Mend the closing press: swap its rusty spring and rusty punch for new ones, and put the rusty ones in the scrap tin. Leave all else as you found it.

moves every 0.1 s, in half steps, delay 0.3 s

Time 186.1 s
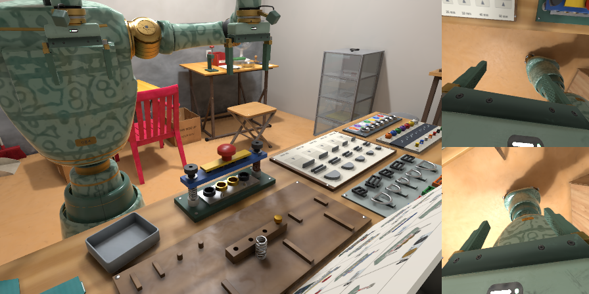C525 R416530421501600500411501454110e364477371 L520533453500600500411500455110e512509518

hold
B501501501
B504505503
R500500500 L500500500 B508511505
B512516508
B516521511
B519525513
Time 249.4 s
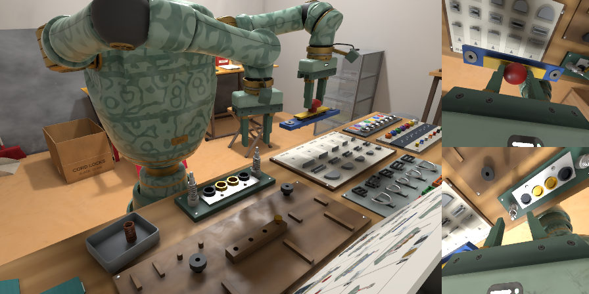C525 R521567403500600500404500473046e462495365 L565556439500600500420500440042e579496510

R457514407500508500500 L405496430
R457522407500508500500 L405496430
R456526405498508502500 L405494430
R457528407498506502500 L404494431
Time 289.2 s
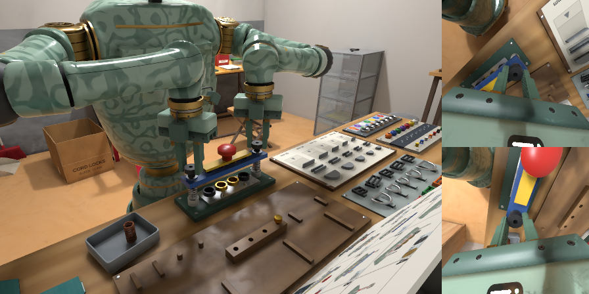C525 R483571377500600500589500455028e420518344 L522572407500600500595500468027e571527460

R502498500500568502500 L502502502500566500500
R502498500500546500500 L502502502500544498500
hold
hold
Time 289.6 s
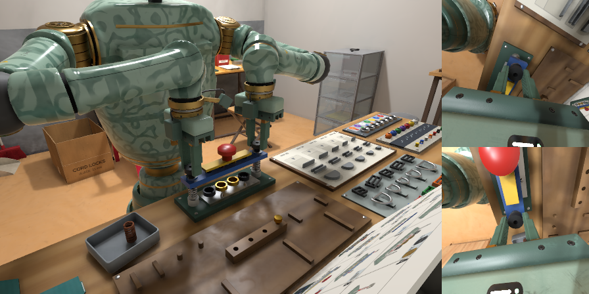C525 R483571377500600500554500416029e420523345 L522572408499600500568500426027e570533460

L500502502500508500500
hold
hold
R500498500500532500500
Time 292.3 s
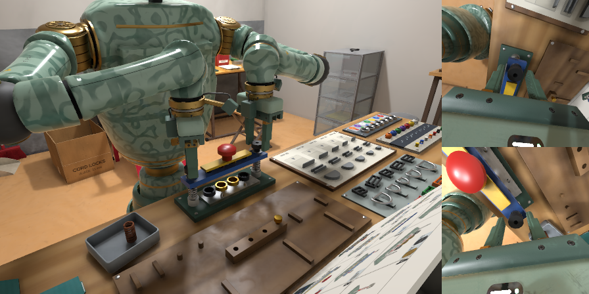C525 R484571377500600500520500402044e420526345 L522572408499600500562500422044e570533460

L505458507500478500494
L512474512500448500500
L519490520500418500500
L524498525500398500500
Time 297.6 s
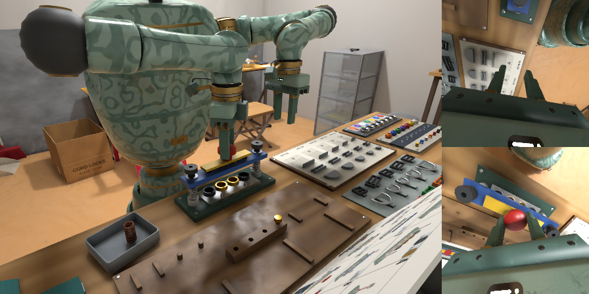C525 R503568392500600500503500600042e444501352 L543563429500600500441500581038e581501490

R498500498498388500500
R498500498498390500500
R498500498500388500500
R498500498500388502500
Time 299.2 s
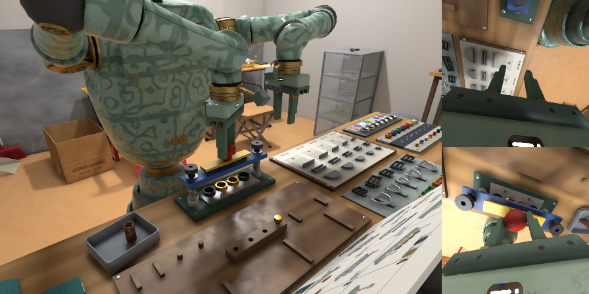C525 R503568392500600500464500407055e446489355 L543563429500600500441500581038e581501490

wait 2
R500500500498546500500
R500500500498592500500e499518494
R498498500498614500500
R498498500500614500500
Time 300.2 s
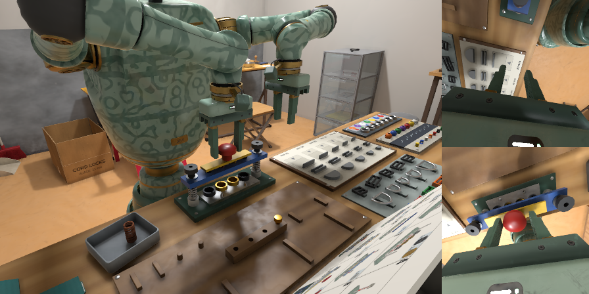C525 R503568391500600500411500455054e445492354 L543563429500600500441500581038e581501490

R498500500498614500500
R498500502498614500500
R500500500498614498500
R500498500498614500500
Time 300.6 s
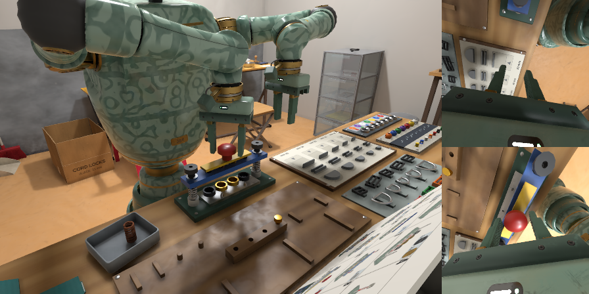C525 R503568391500600500411500545054e445496353 L543563429500600500441500581038e581501490

R500498500498614500500
R500500502498614500500
R498500502500614500500
R498498502500614500500
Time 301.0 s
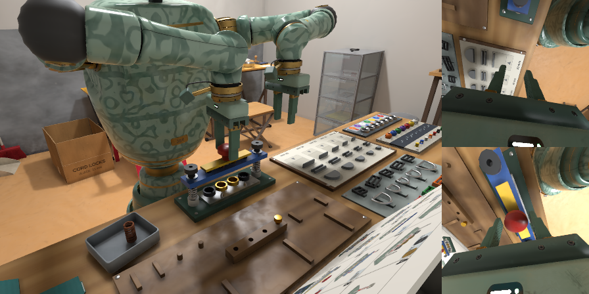C525 R503568391499600500464500593054e445499352 L543563429500600500441500581038e581501490

R500498500498614500500
R500500500498614500500
R500500500498614500500
R498500500498614500500
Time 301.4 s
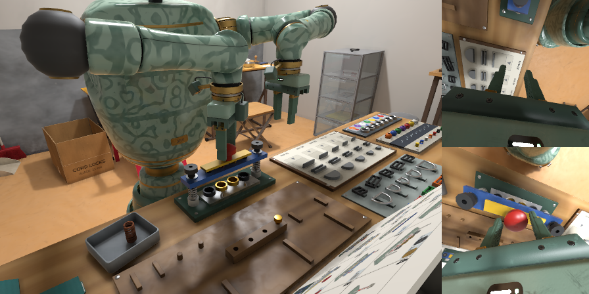C525 R503568392499600500544500590054e444504351 L543563429500600500441500581038e581501490

R498500502500614500500
R500498502500614500500
R500500500498614500500e500538502
R500500500498612500500
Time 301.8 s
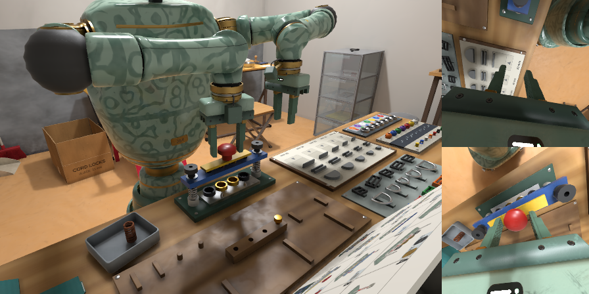C525 R503568391499600500598501517054e444511351 L543563429500600500441500581038e581501490

R498500502500612500500
R498498502500606500460
R498500500500568500460
R500500500500516500460
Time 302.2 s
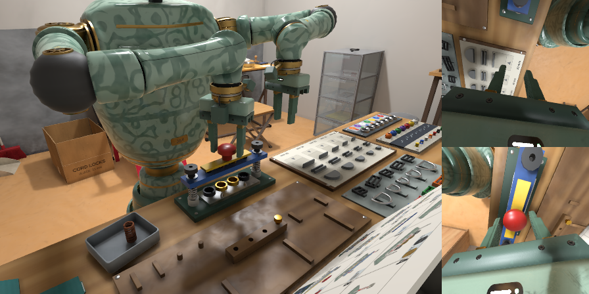C525 R503568391500600500580500439054e443519351 L543563429500600500441500581038e581501490

R500500500500456500490
R500500500500412500490
R500500500500392500490
R498500500500388500500
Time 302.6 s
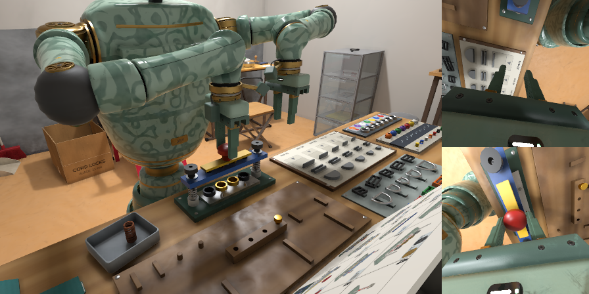C525 R503568392500600500554500416042e443520351 L543563429500600500441500581038e581501490

R498500500500388500500
R498500500500388500500
R498500500500388500500
R498500500500386500500
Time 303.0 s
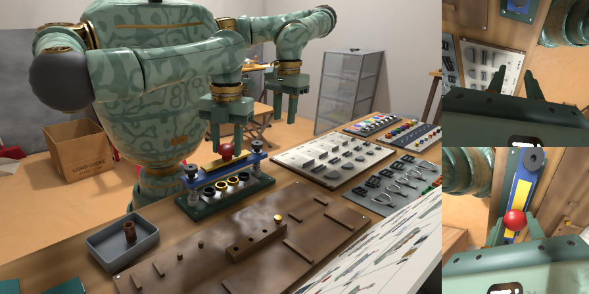C525 R503568392500600500597500478042e444513351 L543563429500600500441500581038e581501490

R498500500500386500500
R498500500500388500500
R498500500500388500500
R498500500500388500500
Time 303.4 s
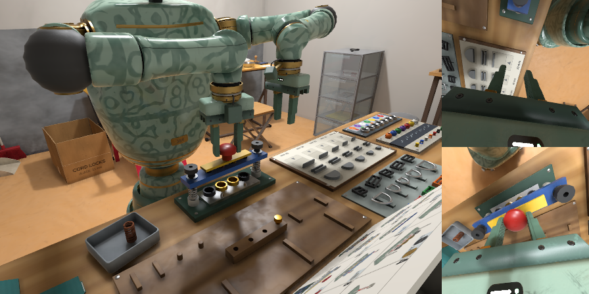C525 R503568392500600500583500556042e444507351 L543563429500600500441500581038e581501490

R498500500500388502500
R498500500502388502500
R498500498502388500500
R498500498500388500500
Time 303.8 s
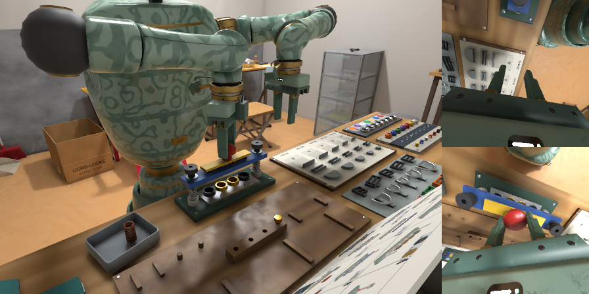C525 R503568392500600500526500597042e444502352 L543563429500600500441500581038e581501490

R498500500500388500500 L498500500
R498500498500388500500
R498502498500386500500
R498502498500386500500
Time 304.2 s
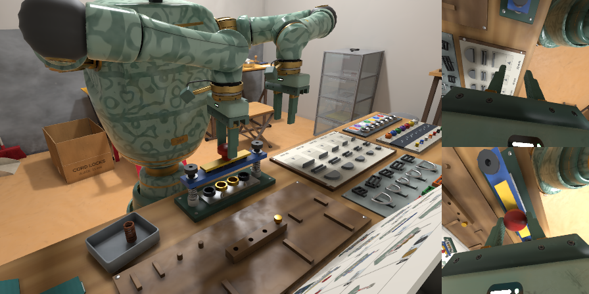C525 R503568392500600500439500579042e445496353 L543563429500600500441500581038e581501490

R498502498500388500500
R498502498500388500500
R498502498500388500500
R498502498500388500500
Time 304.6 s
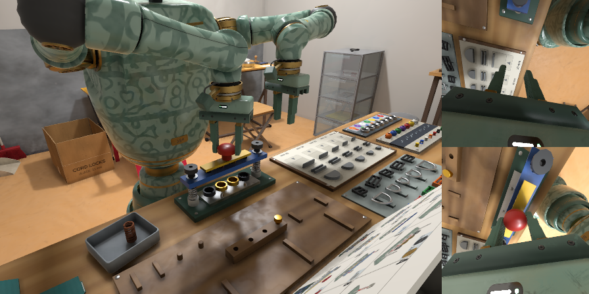C525 R503567392501600500400501509042e445493354 L543563429500600500441500581038e581501490

R500502498500388500500
R500502500500392500500
R500502500500422500500
R500502500498458500512
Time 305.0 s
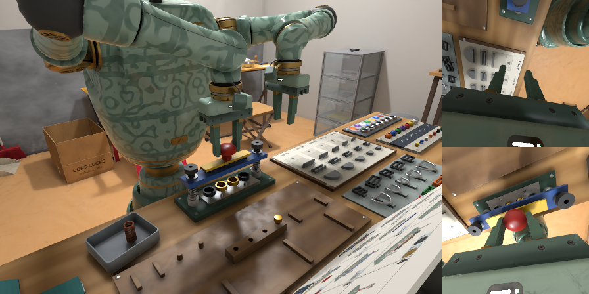C525 R503567392501600500419501442042e445490355 L543563429500600500441500581038e581501490

hold
hold
R498498500
hold
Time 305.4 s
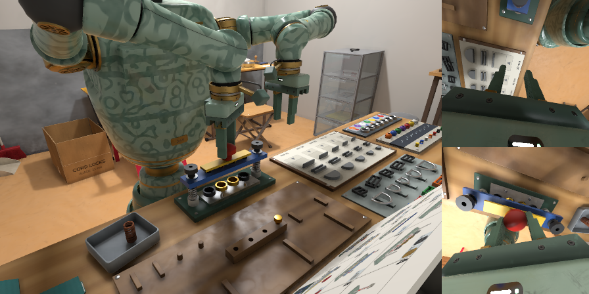C525 R503568392501600500464500407054e446488356 L543563429500600500441500581038e581501490

hold
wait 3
R500500502500546500500
R500500500500592500500e499518494
R500498500500614500500
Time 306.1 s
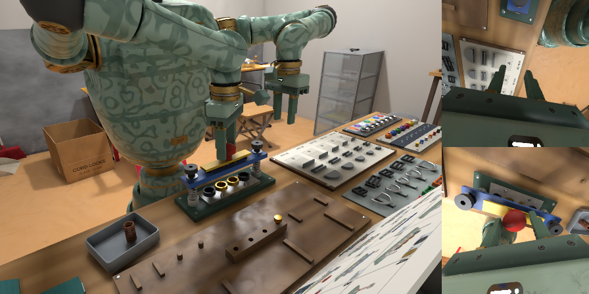C525 R503568391500600500464500407054e446488356 L543563429500600500441500581038e581501490

R498498500500614500500
R498500502498614500500
R500500500498614500500
R500498500498614500500
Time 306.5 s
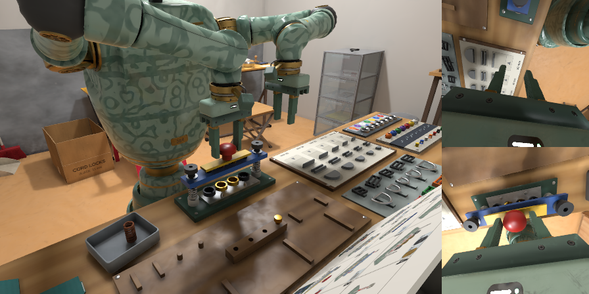C525 R503568391500600500411500455054e445492354 L543563429500600500441500581038e581501490

R500498500500614500500
R498500500500614500500
R498500500498614500500
R498500502498614500500
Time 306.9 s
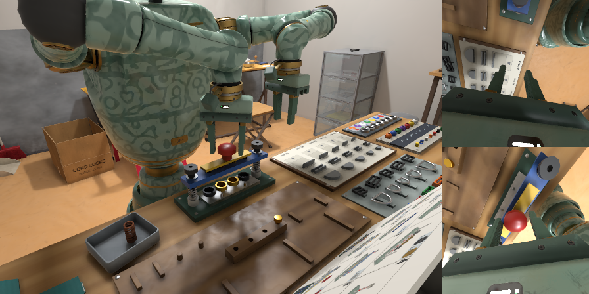C525 R503568391500600500407500536054e445495353 L543563429500600500441500581038e581501490

R500498502498614498500
R500500500498614498500
R500500500500614500500
R500500502500614500500
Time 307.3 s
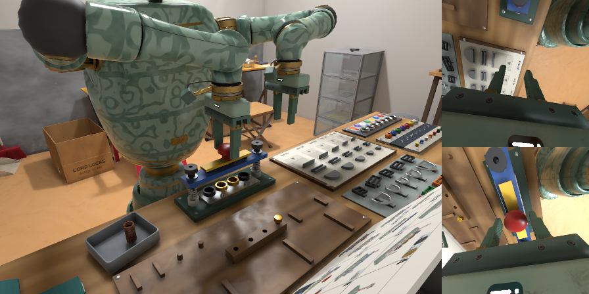C525 R503568392499600500454500589054e445497353 L543563429500600500441500581038e581501490

R500498502498614500500
R498498500498614500500
R498498500500614500500
R498500500500614500500e497534496
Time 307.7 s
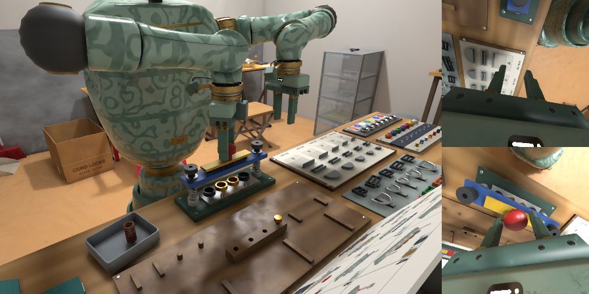C525 R503568392500600500544500590054e444503352 L543563429500600500441500581038e581501490

R500500500498614500500
R500500502498614500500
R500498502500614500500
R498500502500614500500
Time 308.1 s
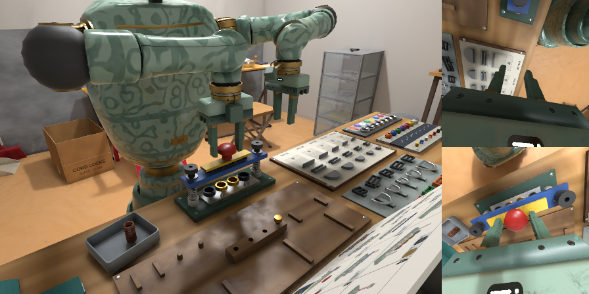C525 R503568391500600500593500537054e444508351 L543563429500600500441500581038e581501490

R498500500500614500500
R500500500500612500500
R500498500500606502460
R498498502500566502460
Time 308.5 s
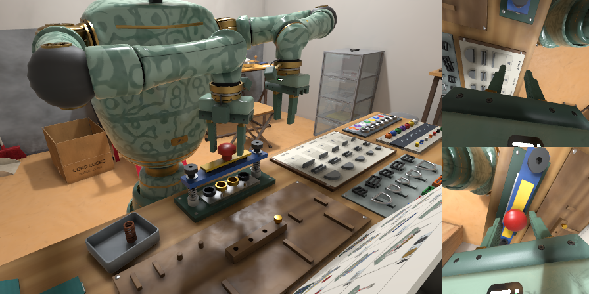C525 R503568392500600500585500448054e443516351 L543563429500600500441500581038e581501490

R500500500498516500460
R500500500498456500490
R500500500500412500490
R500500500500392500490
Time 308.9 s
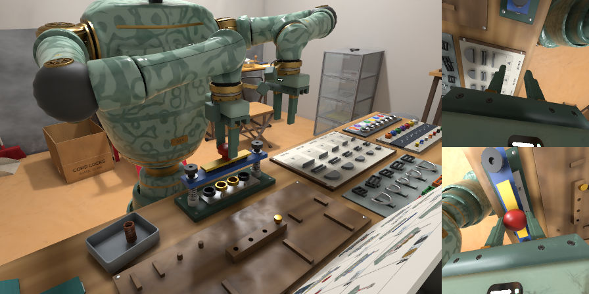C525 R503568392500600500551500414042e444520351 L543563429500600500441500581038e581501490

R498500500500388500500
R498500500500388500500
R498500500500386500500
R498500500500388500500
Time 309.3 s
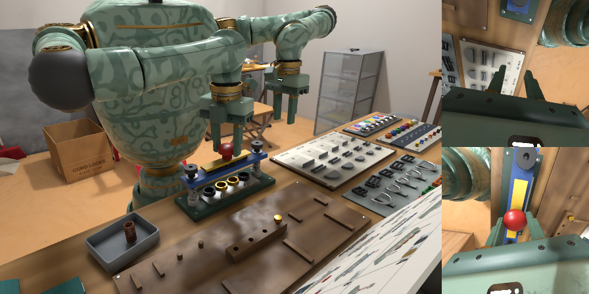C525 R503568391500600501595500468042e443514351 L543563429500600500441500581038e581501490

R498500500500388500500
R498500500500388502500
R498500500500386502500
R498500500500388500500
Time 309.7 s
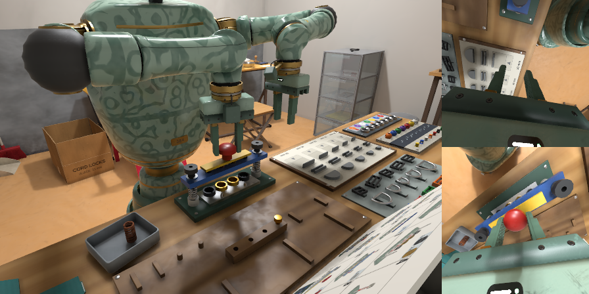C525 R503567392500600500588500547042e444507351 L543563429500600500441500581038e581501490

R498500500500388500500
R496500501500388500500
R498500498500388500500
R498500498500388500500
